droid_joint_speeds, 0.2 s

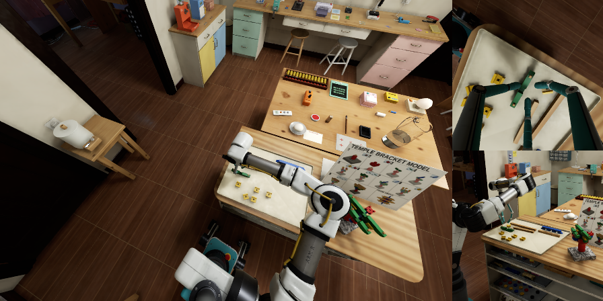R joints 121 5 -103 98 108 -77 82, 557 143 72, 0 -1 -100, 99 12 0, 36, tips 0 -25 199, 21 12 199, -21 12 200. Torso joints 193. Base. Camera 221 31 932, 41 24 -88, 50 -87 0

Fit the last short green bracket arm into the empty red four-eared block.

[0.00, -0.01, 0.00, -0.01, 0.01, 0.00, -0.01, 0.79, 0.000, 0.000, 0.000, 0.000, 0.000, 0.000, 0.000, 0.000, 0.000, 0.000, 0.000, 0.000, 0.00]
